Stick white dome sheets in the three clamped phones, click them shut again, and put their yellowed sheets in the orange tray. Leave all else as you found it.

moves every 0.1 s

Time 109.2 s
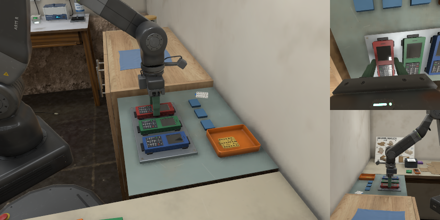C533 R493608423501600500521500402052e427484420

R499510500
R499510500
R499509500
R499507500
R499504500
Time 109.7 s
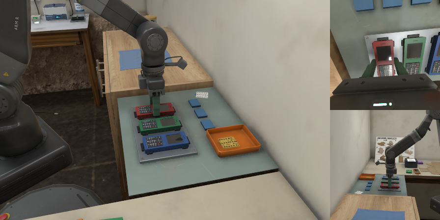C533 R493608423500600500521500402052e427484420

R499501500
R499498500
R499497500
hold
hold
R499499500
R499500500500500500510
R499500500500500500508
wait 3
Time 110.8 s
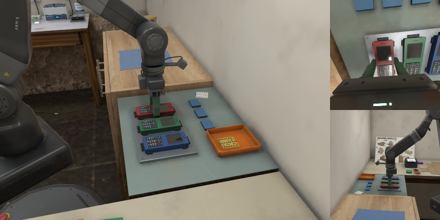C533 R493608423500600500521500402052e427484420

hold
hold
hold
hold
hold
R500491499
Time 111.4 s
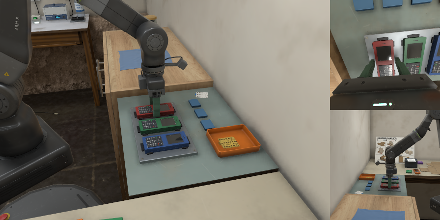C533 R493608423500600500521500402060e427484420

R500484496
R503487483
R506494469
R508498461
R507499460
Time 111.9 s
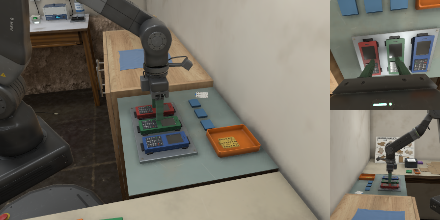C533 R496604409500600501521501402060e426484415

R507500461
R507500461
R508500461
R507500461
R506499467
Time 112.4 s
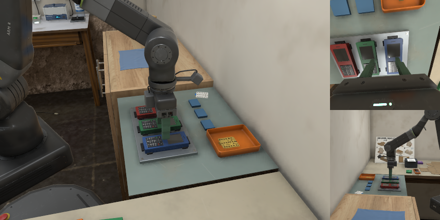C533 R500604389500600501521501402060e431485407

R504499475
R503499486
hold
hold
hold
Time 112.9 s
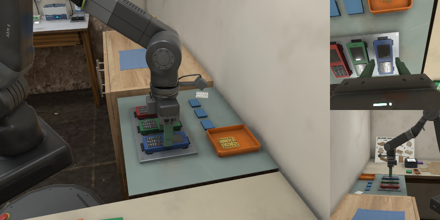C533 R501604383500600500521500402060e433486404

hold
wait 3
R499504501
R499509501
R499511501
R499508500
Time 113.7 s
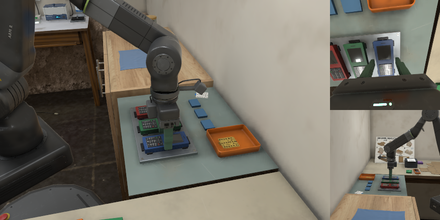C533 R501607384500600500521500402060e434487404

R499504500
hold
hold
R499500500500500500482
hold
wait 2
